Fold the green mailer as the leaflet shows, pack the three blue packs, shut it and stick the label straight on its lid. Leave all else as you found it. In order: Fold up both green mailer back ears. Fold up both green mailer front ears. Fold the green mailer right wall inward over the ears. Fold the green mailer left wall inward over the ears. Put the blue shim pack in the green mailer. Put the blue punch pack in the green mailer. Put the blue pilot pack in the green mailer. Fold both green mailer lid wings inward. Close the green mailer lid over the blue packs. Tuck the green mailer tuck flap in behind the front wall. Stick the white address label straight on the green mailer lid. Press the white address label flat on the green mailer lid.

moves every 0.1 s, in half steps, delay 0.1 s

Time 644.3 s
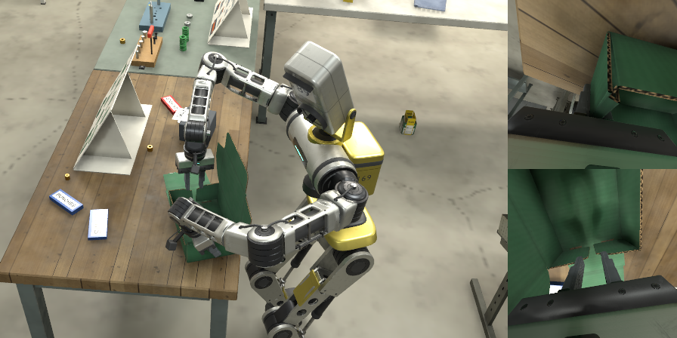C540 R473814601499600499405499470032e482747672 L494827546545588513470501595009e522760493

L500540500
hold
L504530501
hold
hold
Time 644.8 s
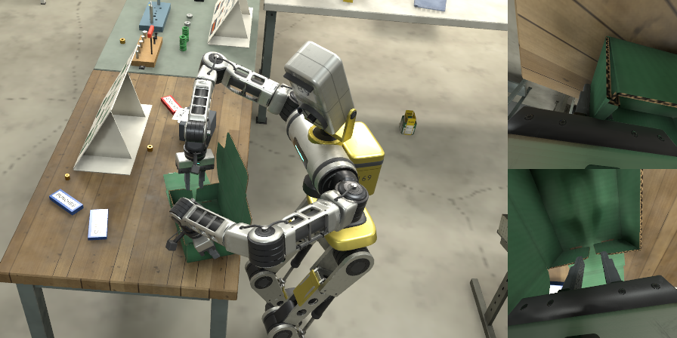C540 R473814601499600499405499470032e482747672 L493828545542590512470501596009e522760493

L504514501504500491504
L504500501
L504498501
L504498501503500492500
hold
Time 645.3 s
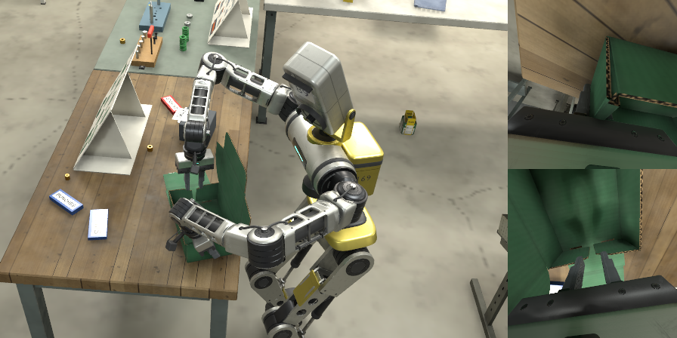C540 R473814601499600500405499470031e482747672 L493828545542590513470500595009e523760493

hold
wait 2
R502512494
R503510488
R504502491
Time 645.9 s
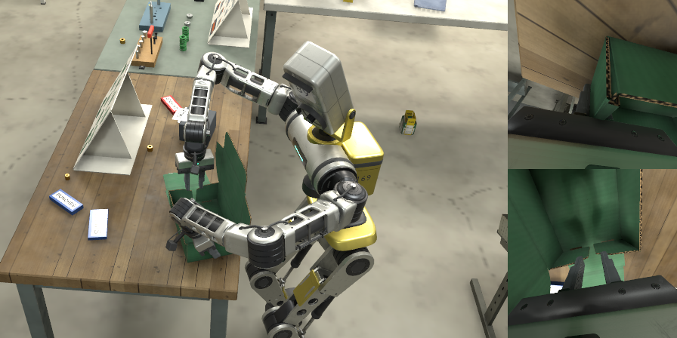C540 R473813599499600500405499470032e481746670 L493828545543590513470500595009e523760493

R500490500501506498495
R489470519500534500500
R479454539500564500494
R464464563500578500500 L502502501
